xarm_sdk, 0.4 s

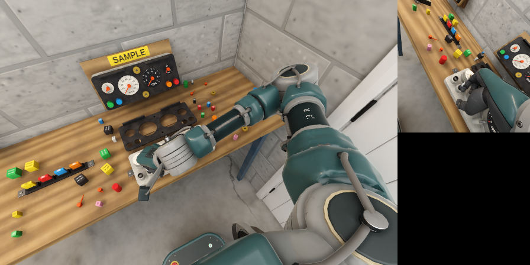R 379 1 55, 0 0 -100, 83 56 0, 11, tips 14 27 124, 15 63 125, 6 44 74, -10 40 66, -21 39 60. Base. Camera 116 -35 599, 52 -24 -82, -43 -90 0
arm.set_servo_cartesian([379.0, 1.3, 55.4, -179.9, 0.0, 123.8])
arm.set_gripper_position(96)
arm.move_thumb(14.5, 27.4, 124.1)
arm.move_index(15.4, 62.6, 125.0)
arm.move_middle(6.5, 44.0, 74.1)
arm.move_ring(-10.0, 40.0, 66.2)
arm.move_little(-20.9, 39.4, 59.6)
base.move(0.0, 0.0, 0.0)

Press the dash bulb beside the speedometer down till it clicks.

arm.set_servo_cartesian([382.7, 7.7, 74.7, -179.8, 0.1, 123.8])
arm.set_gripper_position(157)
arm.move_thumb(14.6, 26.4, 124.1)
arm.move_index(14.4, 75.8, 126.0)
arm.move_little(-21.4, 39.3, 58.9)
base.move(0.1, 0.1, 0.0)
